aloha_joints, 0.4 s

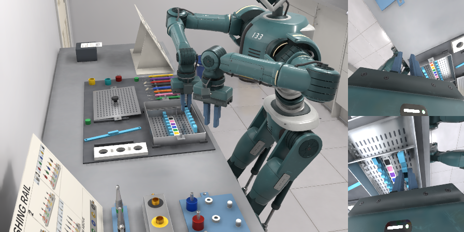R joints 97 14 -103 106 -87 78 0, 371 9 66, 1 0 -100, -100 -1 -1, 11. L joints 135 76 -125 122 -76 93 -89, 355 337 173, 0 0 -100, 75 -66 0, 20. Torso joints 389. Base. Camera 660 1443 785, -15 -88 -46, -99 17 -1
[2.361, 1.326, -2.176, 2.122, -1.333, 1.623, -1.550, 0.18, 1.689, 0.246, -1.790, 1.850, -1.517, 1.353, 0.005, 0.10, 0.389, 0.000, 0.000, 0.000]

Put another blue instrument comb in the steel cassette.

[2.360, 1.326, -2.177, 2.123, -1.334, 1.621, -1.550, 0.18, 1.689, 0.237, -1.812, 1.847, -1.524, 1.331, 0.010, 0.05, 0.390, 0.000, 0.000, 0.000]
